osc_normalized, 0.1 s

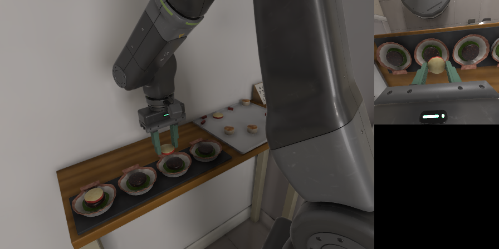R 474 -99 86, 0 0 -100, 35 94 0, 41. Base. Camera 104 265 443, 54 -68 -49, -80 -60 -6

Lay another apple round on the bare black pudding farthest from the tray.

[0.037, 0.141, -0.006, 0.000, 0.000, 0.000, 0.27, 0.000, 0.000, 0.000]
